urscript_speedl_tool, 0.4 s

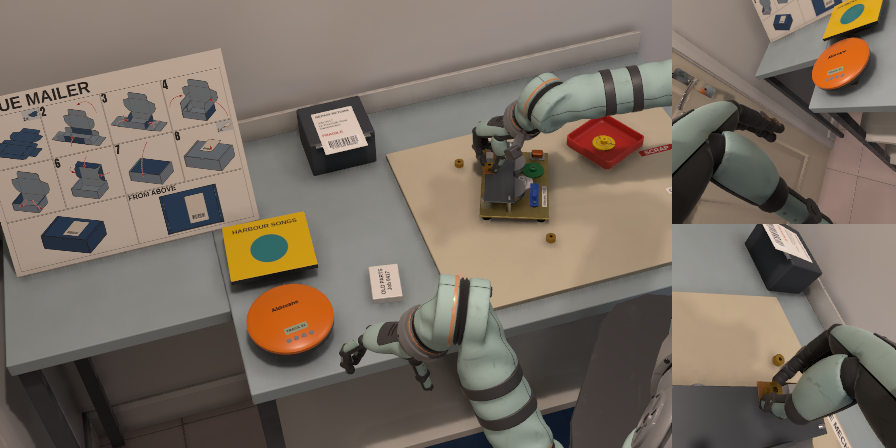R 168 1154 1251, -1 100 0, -68 0 73, 5, tips 13 28 105, 13 52 105, 5 38 53. L -16 1028 740, 0 100 0, 92 0 -40, 81, tips 13 10 103, 18 -89 104, 3 -89 105. Base. Camera 1222, -6 71 70, 100 8 0

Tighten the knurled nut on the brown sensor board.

speedl(in_tool([-0.001, -0.004, 0.001, 0.01, 0.00, -1.68]), a=5) # right
rq_move(225) # right
set_thumb([0.000, -0.011, 0.001]) # right
set_index([0.000, 0.010, 0.001]) # right
set_middle([0.000, 0.000, 0.000]) # right
speedl(in_tool([0.000, 0.000, 0.000, 0.00, 0.00, 0.00]), a=5) # left
rq_move(0) # left
set_thumb([0.000, 0.000, 0.000]) # left
set_index([0.000, 0.000, 0.000]) # left
set_middle([0.000, 0.000, 0.000]) # left
set_base([0.000, 0.000, 0.000])
